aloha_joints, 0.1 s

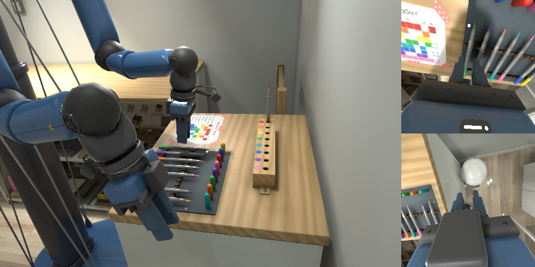R joints 21 5 103 7 -89 -20, 510 -352 913, 34 0 -94, 0 -100 0, 24. L joints -26 9 90 3 -105 -153, 426 32 862, -12 0 -99, 0 -100 0, 22. Torso joints 757. Base. Camera 676 -674 1273, -24 85 -48, 97 22 -9
[-0.459, 0.164, 1.569, 0.054, -1.836, -2.670, 0.23, 0.369, 0.082, 1.795, 0.126, -1.555, -0.350, 0.26, 0.757, 0.000, 0.000, 0.000]

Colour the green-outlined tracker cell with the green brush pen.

[-0.457, 0.163, 1.528, 0.053, -1.795, -2.674, 0.23, 0.369, 0.082, 1.794, 0.126, -1.555, -0.350, 0.26, 0.757, 0.000, 0.000, 0.000]
